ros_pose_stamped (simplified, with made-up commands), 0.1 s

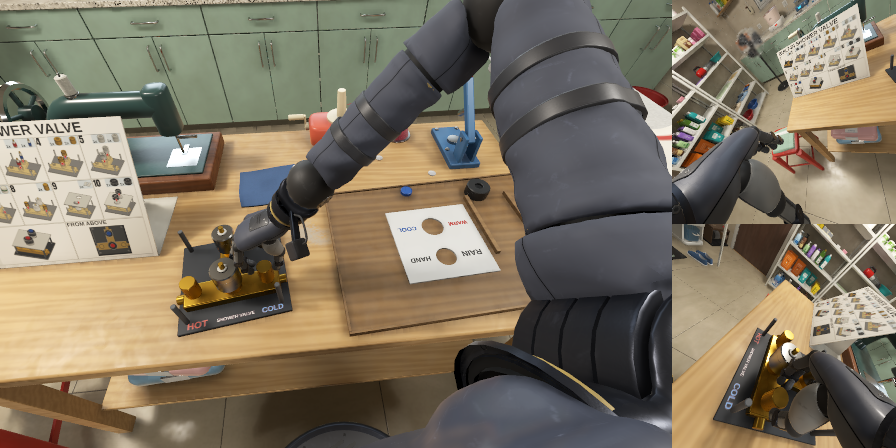R 469 -79 81, 0 0 -100, 46 89 0, 33, tips 15 23 125, 23 70 125, 7 71 125, -10 41 66, -21 39 60. L 291 465 314, 0 0 -100, -98 -18 0, 96, tips 15 12 123, 21 -106 124, 4 -106 125, -13 -107 122, -28 -104 102. Base. Head -30 50. Camera 117 -39 593, 56 -32 -77, -50 -87 0
right_pose: {position: {x: 0.4688, y: -0.0791, z: 0.0807}, orientation: {x: 0.238, y: 0.971, z: 0.002, w: 0.001}}
right_gripper: {position: 0.0329}
right_thumb: {thumb_x: 0.0147, thumb_y: 0.0226, thumb_z: 0.1248}
right_index: {index_x: 0.0233, index_y: 0.0704, index_z: 0.1255}
right_middle: {middle_x: 0.0068, middle_y: 0.0706, middle_z: 0.1249}
right_ring: {ring_x: -0.0100, ring_y: 0.0406, ring_z: 0.0657}
right_little: {little_x: -0.0211, little_y: 0.0387, little_z: 0.0598}
left_pose: {position: {x: 0.2913, y: 0.4653, z: 0.3139}, orientation: {x: 0.769, y: -0.639, z: -0.002, w: 0.001}}
left_gripper: {position: 0.0960}
left_thumb: {thumb_x: 0.0151, thumb_y: 0.0121, thumb_z: 0.1231}
left_index: {index_x: 0.0211, index_y: -0.1057, index_z: 0.1242}
left_middle: {middle_x: 0.0040, middle_y: -0.1062, middle_z: 0.1253}
left_ring: {ring_x: -0.0125, ring_y: -0.1069, ring_z: 0.1216}
left_little: {little_x: -0.0281, little_y: -0.1044, little_z: 0.1022}
base: {forward: 0.0000, left: 0.0000, turn_left: 0.000}
head: {pan: -0.525, tilt: 0.874}

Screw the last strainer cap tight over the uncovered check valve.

right_pose: {position: {x: 0.4693, y: -0.0781, z: 0.0791}, orientation: {x: 0.251, y: 0.968, z: -0.001, w: 0.001}}
right_gripper: {position: 0.0243}
right_thumb: {thumb_x: 0.0147, thumb_y: 0.0286, thumb_z: 0.1248}
right_index: {index_x: 0.0233, index_y: 0.0659, index_z: 0.1255}
right_middle: {middle_x: 0.0068, middle_y: 0.0671, middle_z: 0.1259}
right_ring: {ring_x: -0.0100, ring_y: 0.0406, ring_z: 0.0654}
right_little: {little_x: -0.0208, little_y: 0.0386, little_z: 0.0599}
left_pose: {position: {x: 0.2912, y: 0.4658, z: 0.3137}, orientation: {x: 0.769, y: -0.639, z: -0.001, w: 0.001}}
left_thumb: {thumb_x: 0.0150, thumb_y: 0.0120, thumb_z: 0.1231}
